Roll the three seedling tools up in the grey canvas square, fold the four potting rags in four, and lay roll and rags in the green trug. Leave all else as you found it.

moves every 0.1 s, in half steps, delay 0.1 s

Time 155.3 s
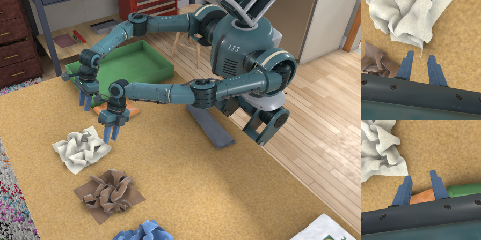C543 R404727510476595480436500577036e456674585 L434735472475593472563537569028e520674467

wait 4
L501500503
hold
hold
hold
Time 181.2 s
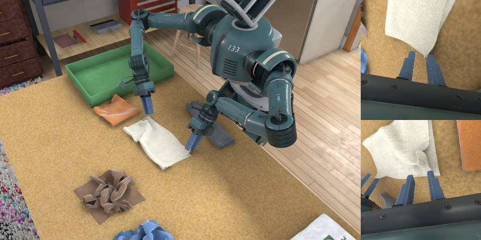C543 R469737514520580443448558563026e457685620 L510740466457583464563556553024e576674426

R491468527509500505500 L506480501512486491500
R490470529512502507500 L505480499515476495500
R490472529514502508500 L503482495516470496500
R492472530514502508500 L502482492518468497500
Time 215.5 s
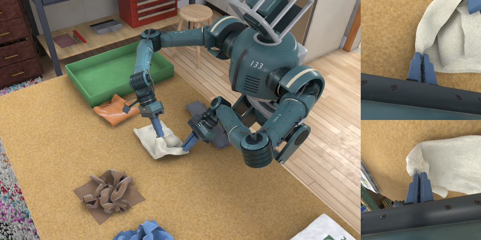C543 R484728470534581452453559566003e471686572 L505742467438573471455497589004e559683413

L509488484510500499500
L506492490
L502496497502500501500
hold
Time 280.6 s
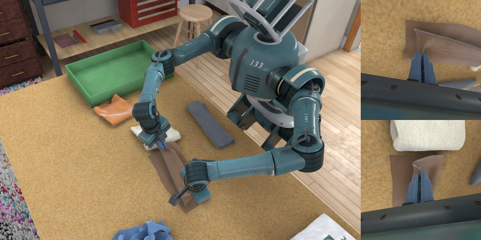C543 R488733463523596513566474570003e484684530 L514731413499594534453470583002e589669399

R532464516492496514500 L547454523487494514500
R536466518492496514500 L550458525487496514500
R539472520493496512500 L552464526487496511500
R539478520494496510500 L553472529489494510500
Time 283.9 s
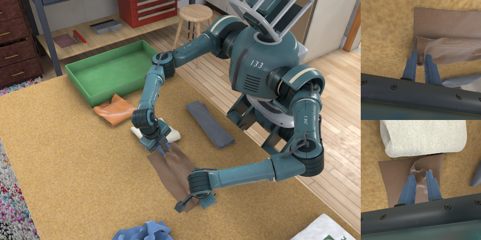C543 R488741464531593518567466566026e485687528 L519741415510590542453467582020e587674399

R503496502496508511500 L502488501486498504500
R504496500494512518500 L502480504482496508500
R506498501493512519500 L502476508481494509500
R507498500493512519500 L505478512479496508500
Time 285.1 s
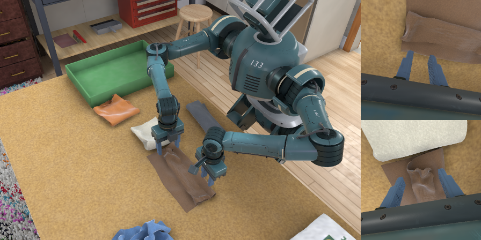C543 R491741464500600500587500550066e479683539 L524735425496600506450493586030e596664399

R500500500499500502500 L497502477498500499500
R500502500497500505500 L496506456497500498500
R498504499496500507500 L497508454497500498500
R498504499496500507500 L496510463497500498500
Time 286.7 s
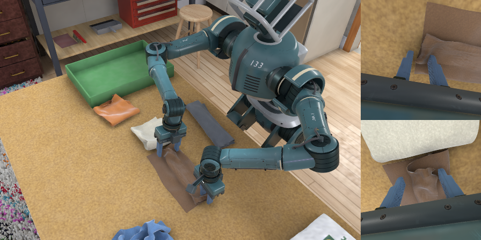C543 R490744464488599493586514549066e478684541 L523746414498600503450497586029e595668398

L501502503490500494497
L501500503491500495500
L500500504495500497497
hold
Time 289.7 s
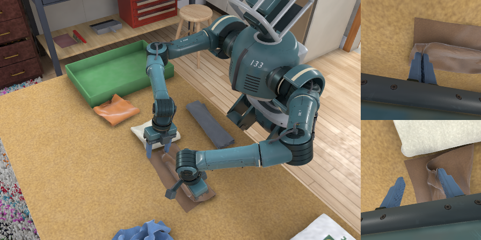C543 R479740459487599492586515549066e479682538 L513737412519596520450492586003e576668404

R477502491 L479506485510500494500
R477502491 L479506485510500494500
R478500490 L478508487510502494500
R477502491 L479510488507502495500
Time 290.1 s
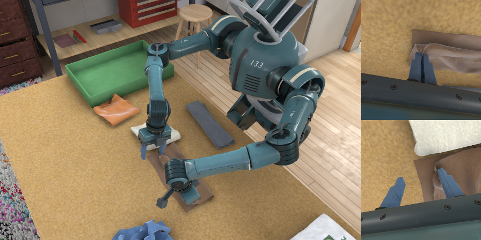C543 R474741457487599492586515549066e480682536 L509738409524593528450487586003e567672407

R476506490 L482512487505500496500
R476510490501500498500 L484514488505500496500
R476514490 L485516489506502497500
R477514491 L486516492506502497500
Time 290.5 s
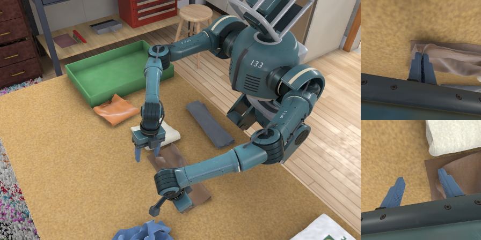C543 R470742455487599493586515549066e481683534 L505740407527591532450485585003e561675411

R484510495 L493512496
R494504499500500500500
L500500500
hold
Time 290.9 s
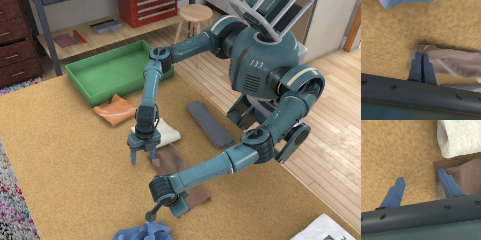C543 R467744454488599493586514549066e482684533 L504743406529589535451483585003e557679414

hold
R503486502502500497492
R508472502505500491500
R512474503506500490500
R517484503506500490492
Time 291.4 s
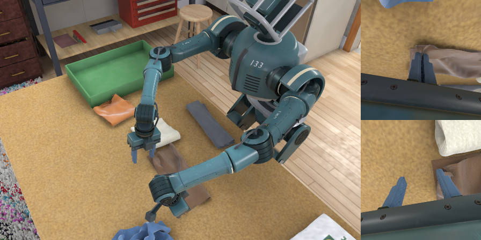C543 R467741454491599494586511549058e483683532 L503743406529589535451483585003e557679414

R524490507506500490500
R529492510507500488492
R533496510507500488500
R533498510506500490492
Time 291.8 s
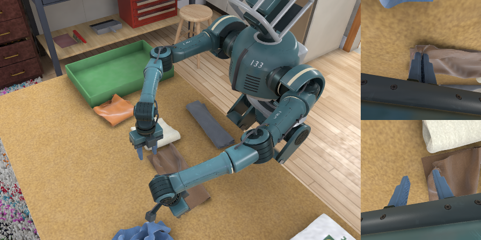C543 R473738456500600500587500550042e484682531 L503743406529589535451483585003e557679414

R529500510506500490500
R520504509505500491492
R515510506504500493500
R510514503503500495495
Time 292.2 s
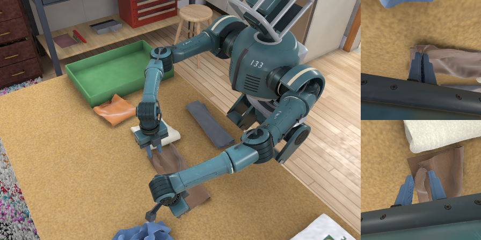C543 R478738458507600504586493550026e484683531 L503743406529589535451483585003e557679414

R504512500
R502506501
hold
hold
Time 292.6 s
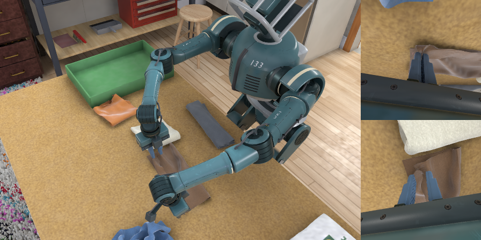C543 R480740458509599505586490550021e484684530 L503743406529589535451483585003e557679414

R500506500
R500512500
R500514500
R501512498
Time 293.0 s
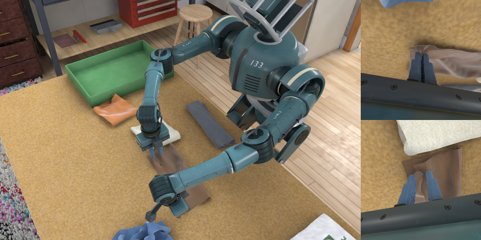C543 R480742458509599505586490550021e484685531 L503743406529589535451483585003e557679414

R501512498
R500514500
hold
hold
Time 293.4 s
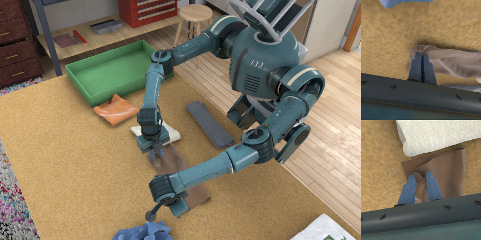C543 R480745458509599505586490550021e484686530 L503743406529589535451483585003e557679414

hold
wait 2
R500502500500500500497
R500504500500500500496
R498504499
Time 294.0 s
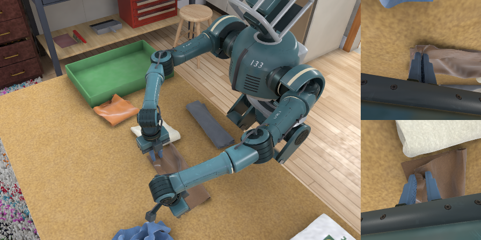C543 R480745458509599505586490550017e484686530 L503743406529589535451483585003e557679414

R499502497500500500497
R499500497
R498500499500500500497
hold
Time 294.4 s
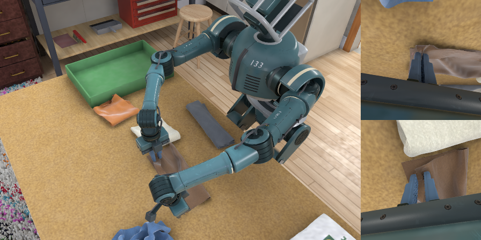C543 R480745458509599505586490550011e484687530 L503743406529589535451483585003e557679414

R498500499500500500497
R497500498
R497500498500500500497
R497500498
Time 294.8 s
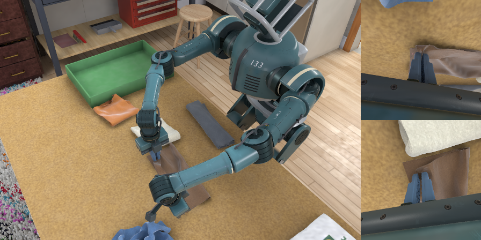C543 R479746458509599505586490550002e485687530 L503743406529589535451483585003e557679414

R497500498
R497500498
R497500498
hold
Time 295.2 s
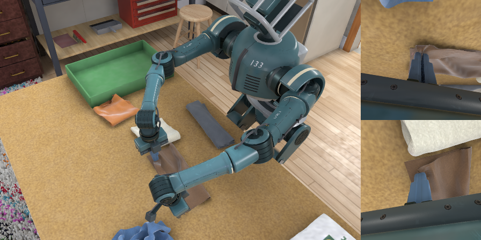C543 R478746457509599505586490550000e485687529 L503743406529589535451483585003e557679414

hold
hold
R500480500497500505500
R500464500495500509500
R500472500496500507500
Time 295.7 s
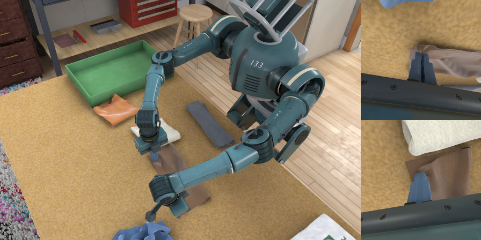C543 R478744457507600504586492550000e485686529 L503743406529589535451483585003e557679414

hold
hold
hold
R501500503499500502536
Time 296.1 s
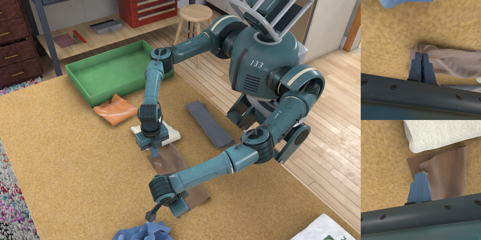C543 R478740457504600502587495550000e484684531 L503743406529589535451483585003e557679414

R501500503497500505500
R501498503497500505500
R502498501497500505500
hold
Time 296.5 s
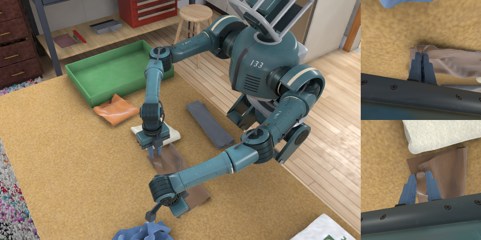C543 R478740458501600500587499550028e482683533 L503743406529589535451483585003e557679414

hold
hold
R497494501500500500494 L508480502496498507500
R496490500 L517460507492498514500
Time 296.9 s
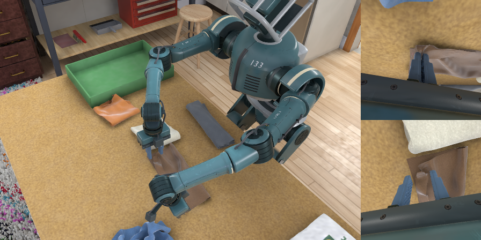C543 R478740458500600500587500550031e482683533 L504741406527590534451483585003e559677412

R497486501 L523452511492496518500
R497488501 L528458516492496518500
R495488501 L533460519490496517500
R495488501 L538462522489496519500
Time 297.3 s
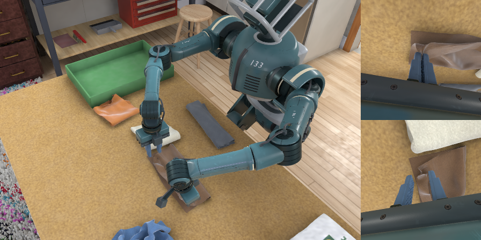C543 R477737458500600500587500550030e482682533 L510731409513595527451483585003e577668403

R495486504 L546464524488496521500e590468476
R495486504 L553466529490496522500
R495488504 L556474531489496523500
R495494504 L558486532487496522500
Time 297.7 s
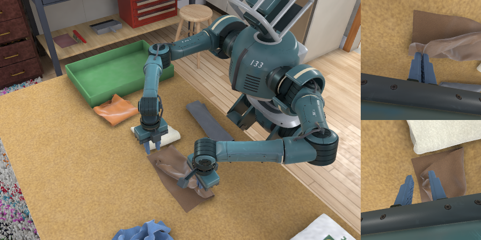C543 R476734459500600500587500550030e482680534 L520724414496598517451483585003e598663399

R497498505501500498500 L561504531488496521500
R497500505502500497500 L562518529488496521500
R497502505 L559528525490496522500
R498502503502500497500 L556532523490496522500
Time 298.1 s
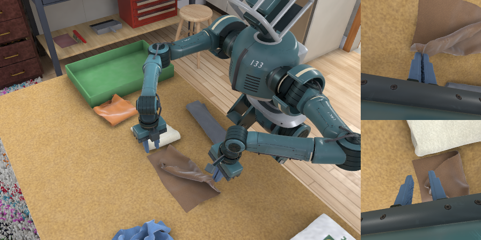C543 R475734460502600501587498550030e481680534 L532726420480598508451483585003e614666398

R498504503 L551532520490496517500
R500504504501500498500 L544532516493498512500
R500506504501500498500 L539534513494500510500
R500506504 L535534511495498509500
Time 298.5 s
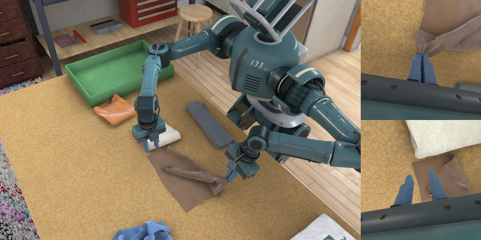C543 R475735461504600502587496550030e481681535 L544734424467594500451483585003e634676402

R500508504501500498500 L531536506495498509500
R500508504 L526536503496498507500
L515522502
R500502500 L506506501499500502500
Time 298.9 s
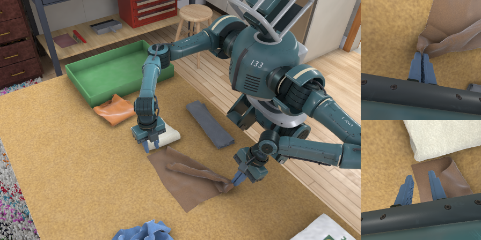C543 R475736461504600502587495550030e481682535 L549741425463593497451483585003e641680405

hold
hold
L501488498503492495527
L502476497504484489500
